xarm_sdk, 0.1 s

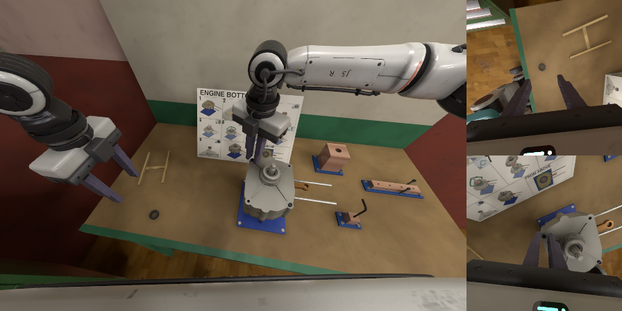R 440 -69 181, 0 0 -100, -67 -74 0, 16. L 345 270 195, 0 0 -100, 98 -17 0, 62. Base. Camera 146 -2 550, 63 -1 -77, -2 -100 0
right.set_servo_cartesian([440.4, -68.9, 180.9, 180.0, 0.2, -42.3])
right.set_gripper_position(109)
left.set_servo_cartesian([345.2, 270.4, 195.5, -179.9, 0.1, 80.0])
left.set_gripper_position(410)
base.move(0.0, 0.0, 0.0)

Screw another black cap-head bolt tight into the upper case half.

right.set_servo_cartesian([440.8, -68.9, 181.1, 179.9, 0.1, -13.5])
left.set_servo_cartesian([345.4, 270.7, 195.8, -179.9, 0.1, 80.0])
base.move(0.1, -0.1, 0.0)
